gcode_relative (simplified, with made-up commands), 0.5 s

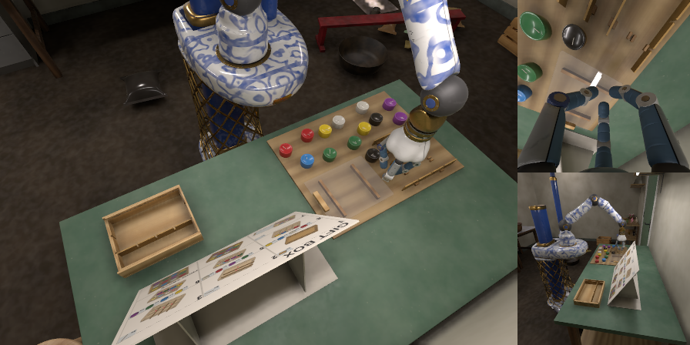R 550 164 872, 0 -2 -100, 100 0 0, 20, tips 0 -18 146, 15 9 147, -16 9 147. Base. Camera 749 -318 1511, -46 25 -85, 47 88 0

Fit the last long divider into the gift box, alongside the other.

G91 G1 X30.4 Y112.1 Z-3.6 A-0.2 B-0.4 C-0.1 S20.0
